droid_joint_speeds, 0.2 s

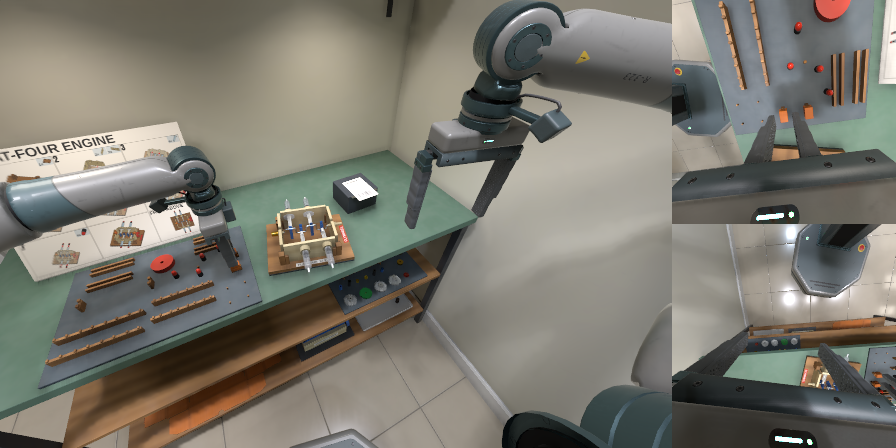R joints 119 60 -94 129 -66 97 -111, 431 -296 273, 0 0 -100, 0 100 0, 128. L joints 88 34 -92 101 87 -87 -10, 606 150 67, 0 0 -100, 98 21 0, 30. Torso joints 647. Base. Head -13 43. Camera 136 -20 577, 71 -17 -69, -23 -97 0

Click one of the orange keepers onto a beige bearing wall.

[0.00, 0.00, 0.00, 0.00, 0.00, 0.00, 0.00, 0.00, -0.06, -0.01, -0.02, -0.02, -0.06, 0.05, -0.01, 0.76, 0.000, 0.000, 0.000, 0.00, 0.00, 0.00]
